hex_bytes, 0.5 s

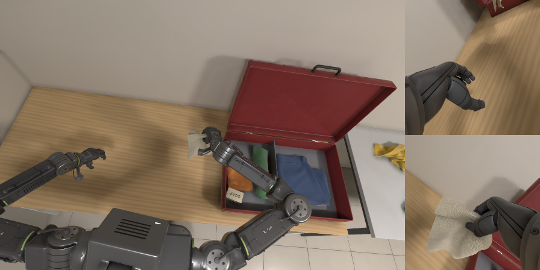R 108 838 407, -21 96 18, -4 -20 98, 2, tips 15 36 102, 18 52 107, 3 49 106, -10 43 103, -23 43 92. L -379 1008 334, 0 100 0, -62 0 -78, 50, tips 12 -8 105, 18 -70 105, 3 -70 105, -11 -71 102, -23 -73 92. Base. Camera 1965, 11 89 45, 99 -12 0

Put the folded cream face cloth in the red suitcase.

56286A66E79681F85EFFF800800800800800800800800800800800800800800800800800800800800800614800800800800800800800800800800800800800800800800800800
